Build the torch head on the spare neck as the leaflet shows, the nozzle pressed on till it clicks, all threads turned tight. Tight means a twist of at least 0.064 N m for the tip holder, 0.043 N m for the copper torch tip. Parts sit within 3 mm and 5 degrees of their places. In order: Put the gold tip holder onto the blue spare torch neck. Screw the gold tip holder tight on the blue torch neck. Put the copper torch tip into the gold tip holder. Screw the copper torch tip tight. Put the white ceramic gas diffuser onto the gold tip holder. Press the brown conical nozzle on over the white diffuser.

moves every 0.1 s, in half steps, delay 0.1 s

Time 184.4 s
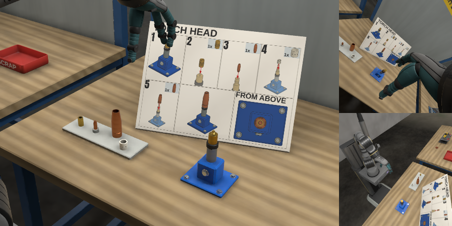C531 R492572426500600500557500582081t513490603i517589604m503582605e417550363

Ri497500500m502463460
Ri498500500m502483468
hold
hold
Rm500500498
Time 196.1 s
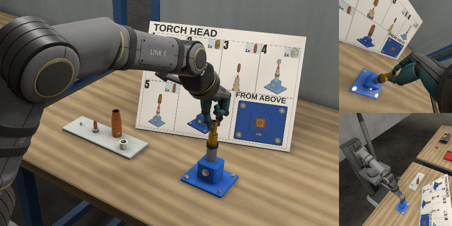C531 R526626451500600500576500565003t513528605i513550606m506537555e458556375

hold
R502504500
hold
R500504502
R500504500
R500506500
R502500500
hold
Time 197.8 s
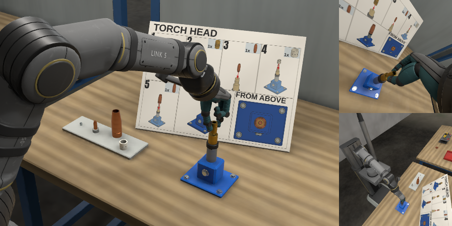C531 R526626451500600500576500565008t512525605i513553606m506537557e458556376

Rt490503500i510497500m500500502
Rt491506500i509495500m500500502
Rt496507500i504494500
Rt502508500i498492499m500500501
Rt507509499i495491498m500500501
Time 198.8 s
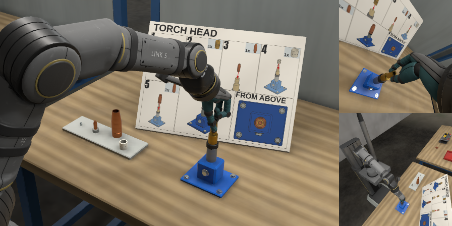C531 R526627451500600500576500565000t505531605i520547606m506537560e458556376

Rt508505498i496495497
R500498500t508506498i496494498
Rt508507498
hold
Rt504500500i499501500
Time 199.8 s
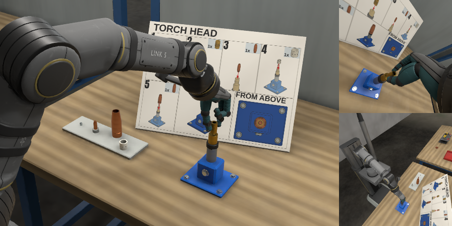C531 R526626451500600500576500565009t513524605i513554606m506537561e458556376

Rt489505500i511495500
Rt493506500i507494500
Rt499507499i500493499
Rt506509499i496491498
Rt508509499i495491498
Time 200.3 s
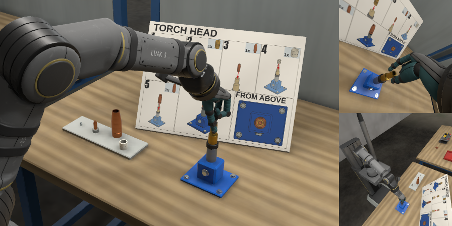C531 R526626451500600500576500565000t502531605i523547606m506537561e458556376

Rt507505500i496495499
Rt507504499
Ri497495498
Rt508505498i497495497
Ri496495497
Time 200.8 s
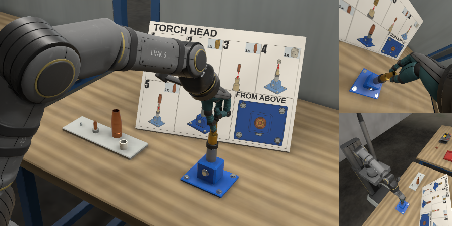C531 R526626451500600500576500565000t505530605i519547606m506537561e458556376

Rt508506498
R500500500t509507498i497494498
Ri498493498
hold
Rt503499500i498502500
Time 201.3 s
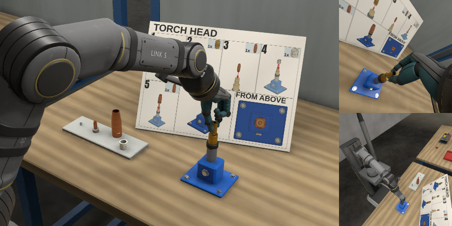C531 R526626451500600500576500565003t511528605i514550606m506537561e458556376

Rt502496500i499505500
Rt501496500
Rt497497500i504503500
Rt492500500i508499500
Rt489504500i511496500
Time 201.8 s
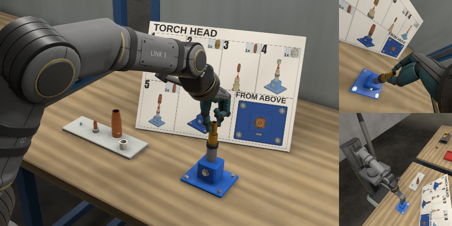C531 R526626451500600500576500565010t511524605i515554606m506537561e458556376

Rt491506500i508494500
Rt497507499i503494499
Rt503509499i497492498
Rt507509499i495491498
Rt508505500i496494499
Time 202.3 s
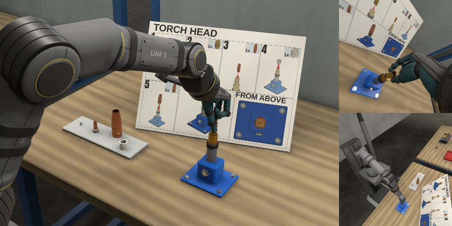C531 R526626451500600500576500565000t503531605i522546605m506537561e458556376

hold
Rt507505499i497495498
Ri497495498
Rt508505498i496495497
Rt508506498
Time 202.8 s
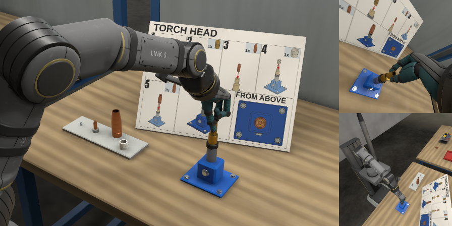C531 R526626451500600500576500565000t505530605i519547606m506537561e458556376

Rt509506498i496494498
hold
Rt508508498
Rt504500500i499501500
Rt503497500i499504500
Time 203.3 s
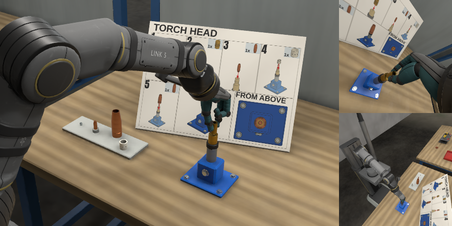C531 R526626451500600500576500565003t511528605i514550607m506537561e458556376

Rt502496499i499505499
Rt498497499i501503499
Rt493499500i506501500
Rt489502500i510498500
Rt489505500i510495500
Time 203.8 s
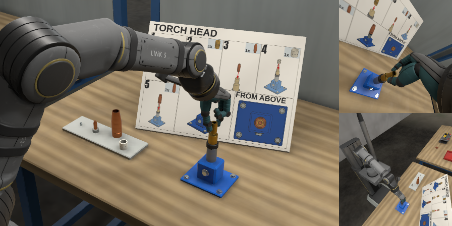C531 R526626451500600500576500565009t509524605i516554606m506537561e458556376

Rt494506500i505494500
Rt501508499i499492499
Rt507509499i496491498
Rt507509499i495491498
Rt507505500i497495499
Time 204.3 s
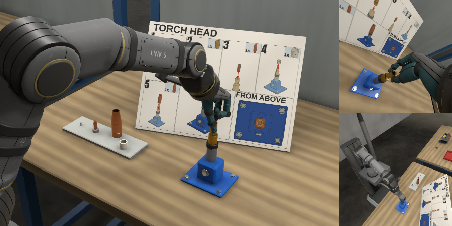C531 R526626451500600500576500565000t504532605i522546606m506537561e458556376

Rt507504499i497495498
Rt508504499i497495498
Ri496495498
Rt508505498
Rt508506498i496494498
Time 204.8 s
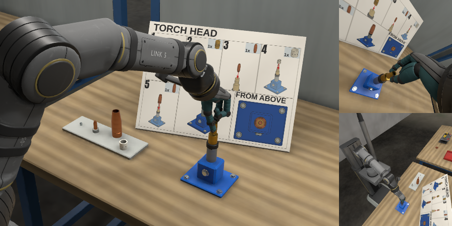C531 R526626451500600500576500565000t506530605i518548606m506537561e458556376

Rt509507498
hold
hold
Rt503498500i498503500
Rt502496499i498505499
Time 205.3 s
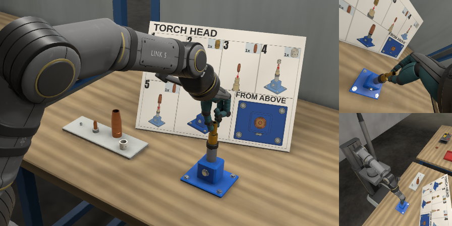C531 R526626451500600500576500565003t511528605i514550607m506537561e458556376

Ri500505499
Rt496498500i504503500
Rt491501500i509499500
Rt488504500i510496500
Rt492506500i508494500
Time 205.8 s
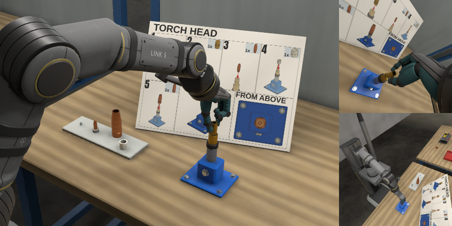C531 R526626451500600500576500565008t507525605i519554606m506537561e458556376

Rt498507500i502493499
Rt505509499i497491498
Rt507509499i494491498
Rt508505500i496495499
hold
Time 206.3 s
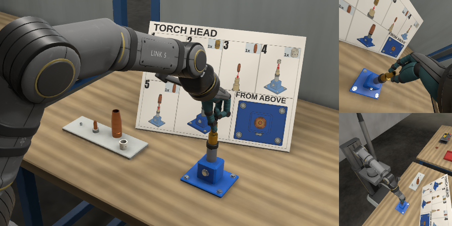C531 R526626451500600500576500565000t504532605i521546606m506537561e458556376

Rt507505499i497495498
Rt508505499
Rt508505498i496495498
Rt508506498i496495498
Rt508507497
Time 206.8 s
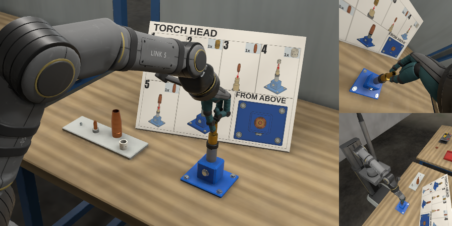C531 R526626451500600500576500565001t507529605i518548606m506537561e458556376

Rt508508498i498493498
hold
Rt504499500i498501500
Rt503496500i498504500
Rt502496499i499505499
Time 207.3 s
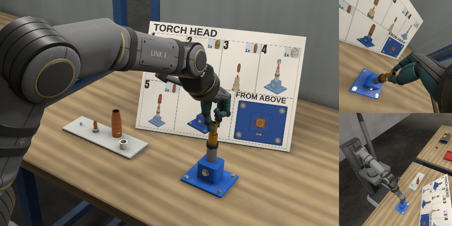C531 R526626451500600500576500565005t512527605i513551607m506537561e458556376

Rt497497499i502503499
Rt492500500i507501500
Rt489503500i510497500
Rt490505500i510495500
Rt496507500i505494500
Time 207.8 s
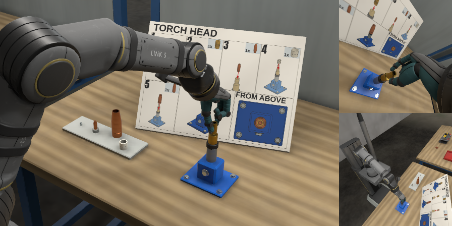C531 R526626451500600500576500565007t504525605i521553606m506537561e458556376

Rt502508500i498492499
Rt507509499i495491498
Rt508506500i495493498
hold
Rt507504499i497495498
